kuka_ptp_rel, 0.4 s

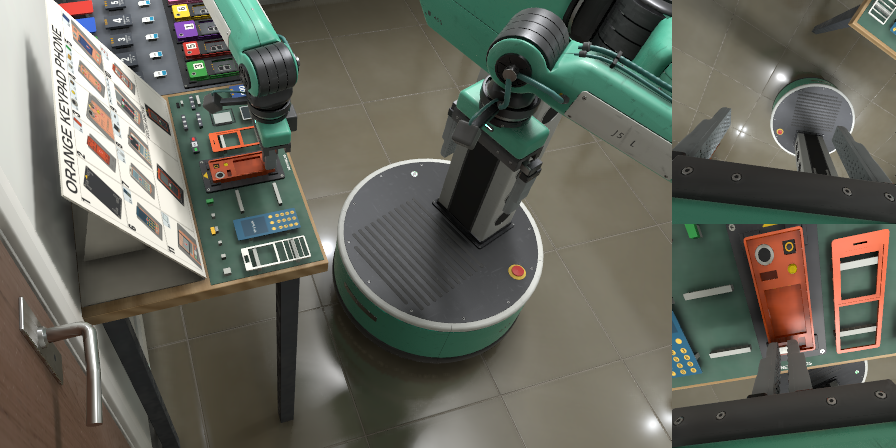R joints 85 30 -99 109 -99 81 -79, 508 -79 29, 0 -2 -100, -34 -94 2, 9. L joints 105 65 -84 133 108 -100 70, 398 269 252, 0 0 -100, 0 -100 0, 110. Torso joints 581. Base. Camera 928 568 893, -40 -43 -81, -79 61 7

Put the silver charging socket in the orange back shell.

R: PTP_REL {A1 0.04, A2 0.18, A3 0.02, A4 0.04, A5 0.04, A6 0.02, A7 -0.15}
R: GRIP(6.4)
